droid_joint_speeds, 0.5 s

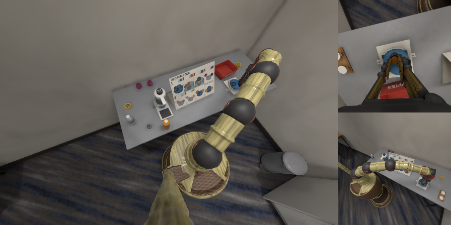R joints 52 60 11 45 0 64 -51, 528 -645 115, 0 0 -100, 2 100 0, 22. Torso joints 266. Base. Camera 37 167 936, 40 -10 -91, -25 -97 0

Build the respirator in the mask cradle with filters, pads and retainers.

[0.00, 0.01, 0.00, -0.01, 0.00, -0.01, 0.00, 0.87, 0.000, 0.000, 0.000, 0.000]
